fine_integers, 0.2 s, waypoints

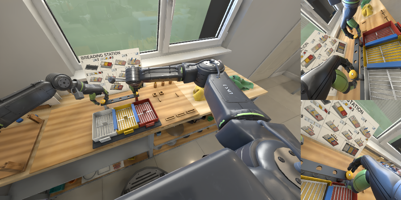R 555 -98 928, 0 0 -100, 96 -28 0, 31, tips 15 24 124, 24 69 125, 6 71 125, -10 42 56, -22 42 51. L 559 105 926, 0 2 -100, -48 88 2, 32, tips 14 -24 124, 24 -71 126, 6 -70 125, -10 -43 56, -22 -42 51. Base. Camera 97 -27 1374, 62 -23 -75, -35 -94 0
55471,-9790,92840,-25082,-18818,-1,3079,1464,2412,12439,2373,6892,12503,593,7090,12494,-954,4182,5596,-2215,4217,5054,55901,10538,92580,-7825,30383,314,3175,1363,-2386,12403,2352,-7126,12553,591,-6997,12524,-999,-4302,5566,-2179,-4172,5057,0,0,0

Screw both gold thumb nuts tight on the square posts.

55448,-9809,92832,-13992,-28078,-163,3129,1451,2379,12439,2371,6981,12498,592,6886,12462,-954,4182,5796,-2157,4126,5121,55924,10420,92627,-20718,23465,133,3224,1471,-2369,12403,2347,-7027,12553,589,-7009,12520,-987,-4073,6372,-2088,-3943,5682,-18,18,0
